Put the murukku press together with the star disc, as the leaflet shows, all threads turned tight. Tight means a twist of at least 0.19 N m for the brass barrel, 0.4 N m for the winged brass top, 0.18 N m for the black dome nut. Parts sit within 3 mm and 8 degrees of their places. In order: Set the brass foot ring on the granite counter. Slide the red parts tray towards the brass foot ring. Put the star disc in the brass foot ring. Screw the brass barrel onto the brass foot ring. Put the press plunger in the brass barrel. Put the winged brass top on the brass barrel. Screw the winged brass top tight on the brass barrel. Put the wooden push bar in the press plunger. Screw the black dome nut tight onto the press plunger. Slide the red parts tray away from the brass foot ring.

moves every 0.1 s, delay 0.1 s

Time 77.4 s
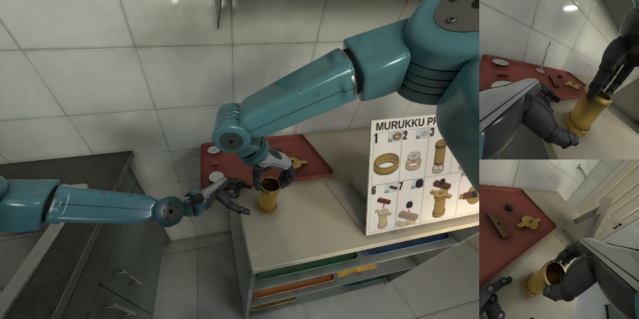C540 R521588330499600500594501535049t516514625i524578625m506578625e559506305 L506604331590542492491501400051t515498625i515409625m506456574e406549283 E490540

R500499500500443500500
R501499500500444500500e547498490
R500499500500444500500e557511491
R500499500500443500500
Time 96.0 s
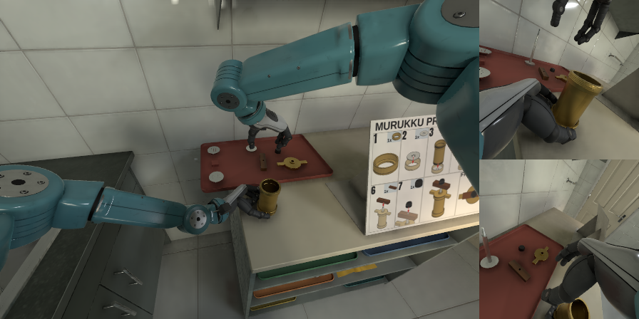C540 R519571357494596529599501517064t515508624i524586625m507586626e557506305 L520611330590542493492501400037t515490624i514422625m506455562e419553288 E490540

R495498555517497503500e497530513
R496498556518498503500e493531511
R497499547515498502500e493527508
R498500526509499501500
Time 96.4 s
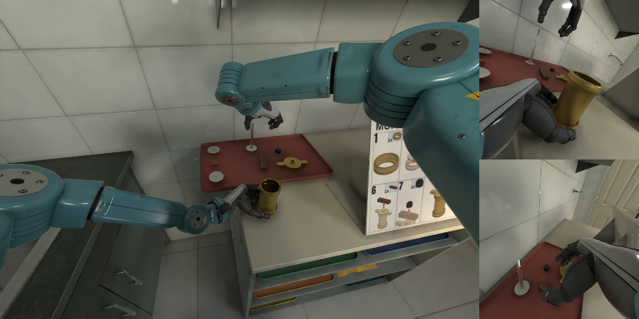C540 R517569381490586550598500521064t515508624i524586625m507586626e554517310 L520610330590542493492501400037t515490624i514422625m506455562e419552288 E490540

Lt502467494
R499501501
hold
hold
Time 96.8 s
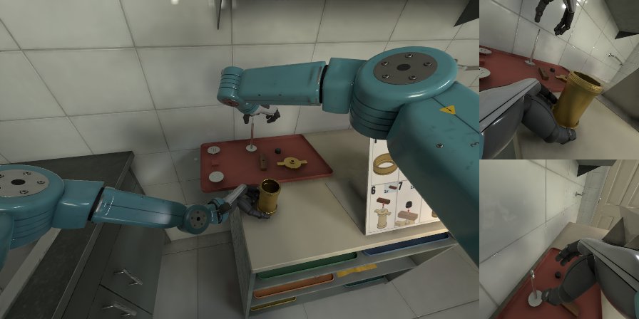C540 R516569388488582556598499521064t515508624i524586625m507586626e553521311 L520611330590542493492501400037t515490625i514423625m506455562e419553288 E490540

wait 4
Ri499501500
Rt500496501i498505501m499490497
Rt500490501i495512501m498470483
Rt500484500i494515499m499462465
